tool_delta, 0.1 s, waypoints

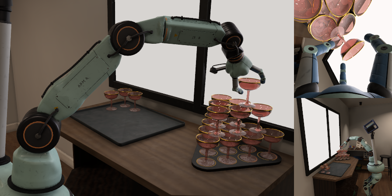R 383 263 1120, 43 76 48, 51 -65 56, 95, tips 0 -32 147, 59 33 147, -58 33 147. Base. Camera 581, 0 28 96, 100 -2 0

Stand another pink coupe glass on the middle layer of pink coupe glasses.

R537502462501500500501t500500500i500501500m500500500 B500500500
